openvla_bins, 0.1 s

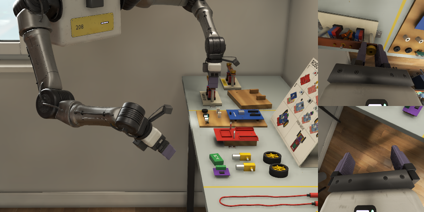R 2 131 1524, 50 55 67, 61 32 -72, 94. L 239 -97 2102, 0 94 35, -3 35 -94, 25. Base. Camera 1557, 0 -94 -35

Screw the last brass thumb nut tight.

128 128 128 128 128 128 255 128 128 128 128 165 142 1 128 128 128
